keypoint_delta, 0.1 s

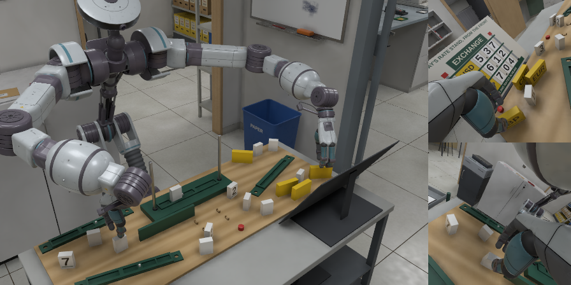R -310 884 967, 0 100 0, -61 0 79, 26, tips 22 35 153, 30 81 154, 6 82 154. L 426 889 1366, 1 100 0, -9 0 100, 33, tips 21 -32 153, 30 -85 154, 6 -85 154. Base. Camera 988, 0 51 86, 100 0 0

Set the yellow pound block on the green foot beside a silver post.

R500515500503500497496500502t500500500i500500500m500501500 L499516502501500505502500496t500500500i500500500m500501500 B500500500
